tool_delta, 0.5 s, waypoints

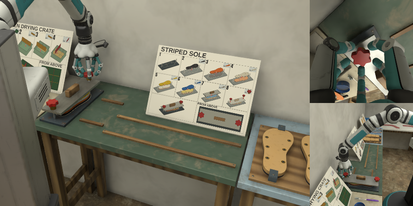R -300 664 1356, 0 100 0, -34 0 -94, 54, tips 0 -35 146, 33 -11 146, 21 28 146, -20 28 146, -33 -11 147. Base. Camera 767, 1 52 85, 100 -1 0

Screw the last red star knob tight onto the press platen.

R500500500500500505489t500506500i493502500m497496500r504495500l507503500
